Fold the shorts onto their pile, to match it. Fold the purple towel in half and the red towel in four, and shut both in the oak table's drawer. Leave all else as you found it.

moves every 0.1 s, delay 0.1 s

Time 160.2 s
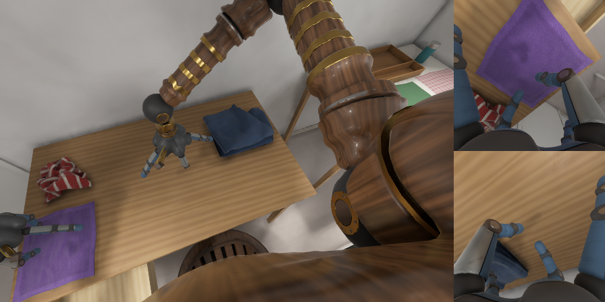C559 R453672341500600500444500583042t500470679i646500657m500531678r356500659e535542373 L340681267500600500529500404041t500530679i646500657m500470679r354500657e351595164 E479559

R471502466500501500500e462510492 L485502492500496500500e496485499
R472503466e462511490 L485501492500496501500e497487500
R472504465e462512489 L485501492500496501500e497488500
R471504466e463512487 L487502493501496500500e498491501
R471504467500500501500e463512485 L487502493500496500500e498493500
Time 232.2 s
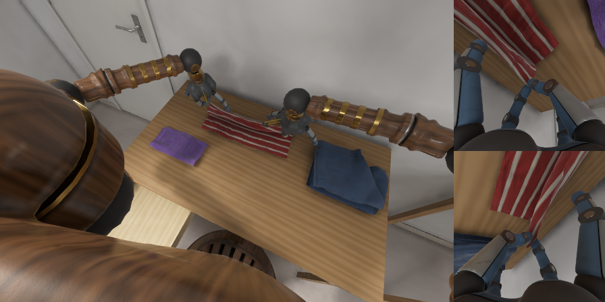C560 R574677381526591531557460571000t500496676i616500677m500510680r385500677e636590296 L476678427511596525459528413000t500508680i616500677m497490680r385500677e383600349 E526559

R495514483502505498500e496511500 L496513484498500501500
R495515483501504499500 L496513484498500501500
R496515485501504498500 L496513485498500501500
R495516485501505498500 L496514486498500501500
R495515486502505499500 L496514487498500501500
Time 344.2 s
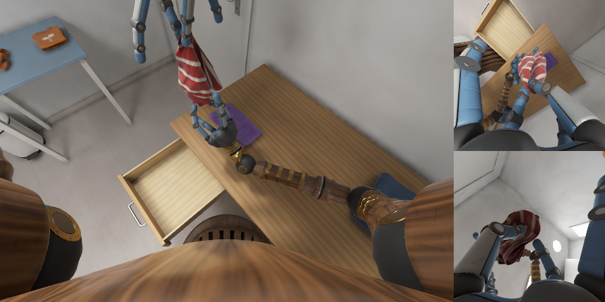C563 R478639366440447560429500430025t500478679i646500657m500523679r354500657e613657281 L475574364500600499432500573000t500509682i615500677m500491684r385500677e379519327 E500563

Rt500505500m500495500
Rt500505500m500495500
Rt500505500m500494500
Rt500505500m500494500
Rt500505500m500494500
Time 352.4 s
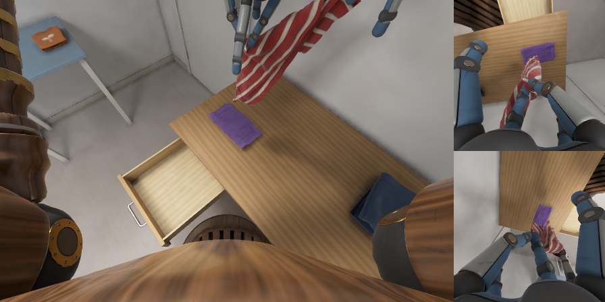C563 R572555372498599511401500484000t500498677i615500677m508507682r384500677e647519301 L516580370500600500403500526000t500509682i615500677m500491684r385500677e414522345 E500563

R505495495 L507499497
R501498498499501499500
hold
R498499499500500500500
hold
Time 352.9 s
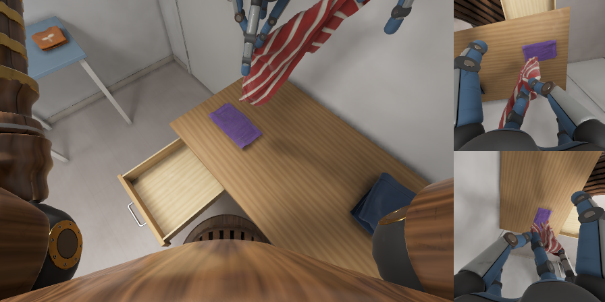C563 R575553371499600508401500485000t500498677i615500677m508507682r384500677e648518299 L519580370500600501403500525000t500509682i615500677m500491684r385500677e418522346 E500563

L500499498
hold
R498498498
hold
hold
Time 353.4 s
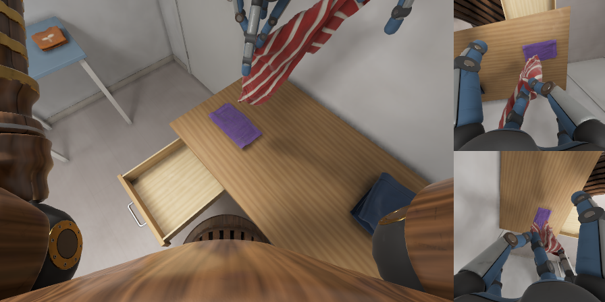C563 R574553371499600509401500485000t500498677i615500677m508507682r384500677e648518299 L520580370500600501403500525000t500509682i615500677m500491684r385500677e418522346 E500563

hold
hold
hold
hold
hold
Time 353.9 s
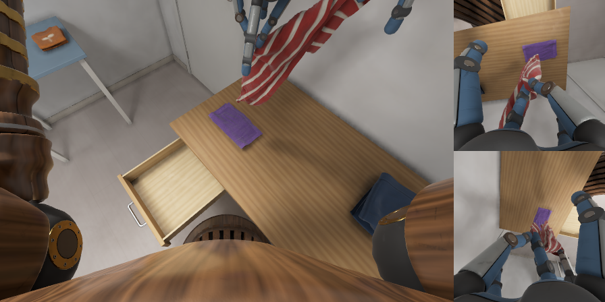C563 R574553371499600509401500485000t500498677i615500677m508507682r384500677e648518299 L520580370500600501403500525000t500509682i615500677m500491684r385500677e418522346 E500563

hold
hold
hold
hold
hold
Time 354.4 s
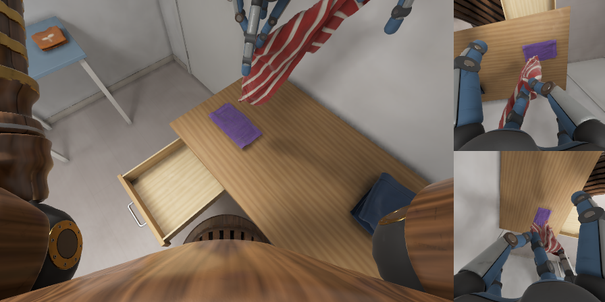C563 R574553371499600509401500485000t500498677i615500677m508507682r384500677e648518299 L520580370500600501403500525000t500509682i615500677m500491684r385500677e418522346 E500563

hold
hold
hold
hold
hold
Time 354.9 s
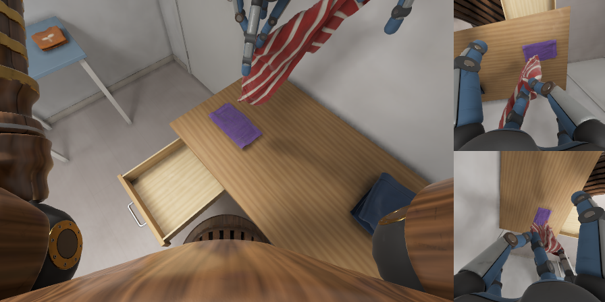C563 R574553371499600509401500485000t500498677i615500677m508507682r384500677e648518299 L520580370500600501403500525000t500509682i615500677m500491684r385500677e418522346 E500563

hold
hold
hold
hold
hold
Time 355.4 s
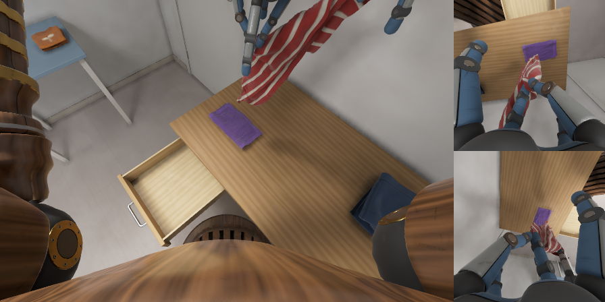C563 R574553371499600509401500485000t500498677i615500677m508507682r384500677e648518299 L520580370500600501403500525000t500509682i615500677m500491684r385500677e418522346 E500563

hold
hold
hold
hold
hold
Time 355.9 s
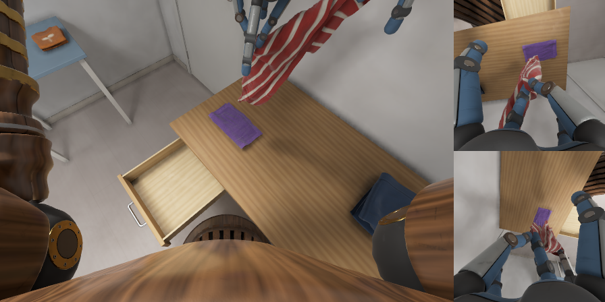C563 R574553371499600509401500485000t500498677i615500677m508507682r384500677e648518299 L520580370500600501403500525000t500509682i615500677m500491684r385500677e418522346 E500563

hold
hold
hold
hold
Lt500459469i501500500m500558450r499500500
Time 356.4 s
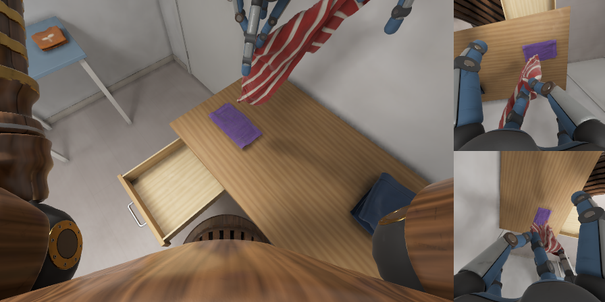C563 R574553371499600509401500485000t500498677i615500677m508507682r384500677e648518299 L520580370500600501403500525000t500509682i615500677m500491684r385500677e418522346 E500563

Lt500475481i511500495m500538472r489500495
Lt500502495i520500489m500506490r483500491
Lt500518499i522500486m500480498r476500484
Lt500520498i519500487m501474499r479500485
Lt500517499i513500490m501477498r487500490
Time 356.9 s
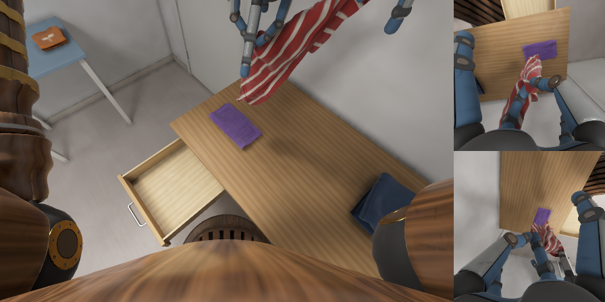C563 R574553371499600509401500485000t500498677i615500677m508507682r384500677e648518299 L520580370500600501403500525016t500520679i636500665m500484679r364500665e418522346 E500563

Lt500505499m500493498r494500495
Lt500499500m500501499
Lm500503501
hold
hold
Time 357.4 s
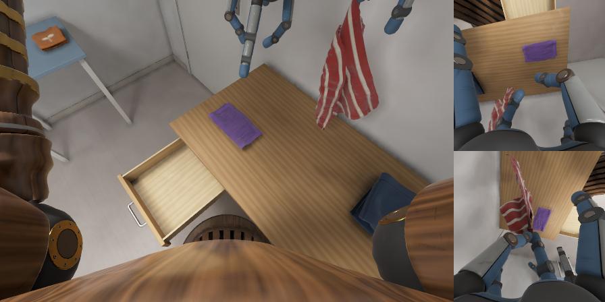C563 R574553371499600509401500485000t500498677i615500677m508507682r384500677e648518299 L520580370500600501403500525037t500528678i646500657m500471679r354500658e418522346 E500563

hold
hold
hold
hold
hold
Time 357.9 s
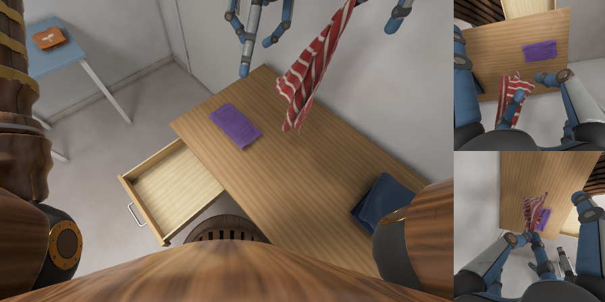C563 R574553371499600509401500485000t500498677i615500677m509507682r384500677e648518299 L520580370500600501403500525036t500528678i646500657m500472679r354500658e418522346 E500563

hold
hold
L497500499
hold
hold
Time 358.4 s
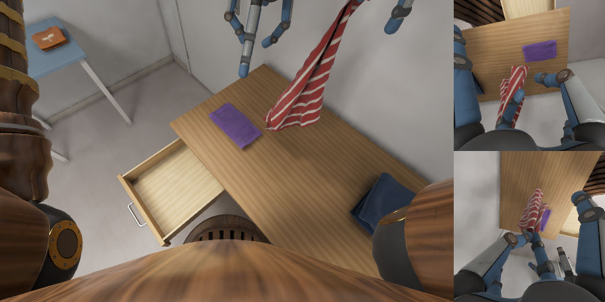C563 R574553371499600509401500485000t500498677i615500677m509507682r384500677e648518299 L519580370500600501403500525036t500528678i646500657m500472679r354500658e418522346 E500563

hold
hold
hold
hold
hold
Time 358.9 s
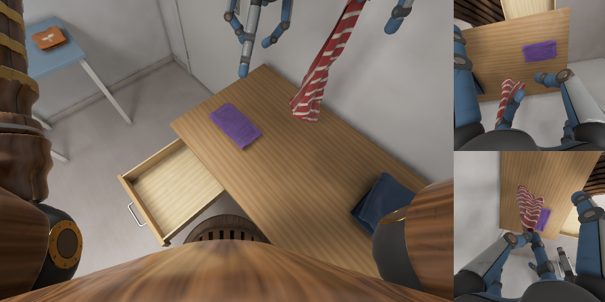C563 R574553371499600509401500485000t500498677i615500677m509507682r384500677e648518299 L519580370500600501403500525036t500528678i646500657m500472679r354500658e418522346 E500563

hold
hold
hold
hold
hold
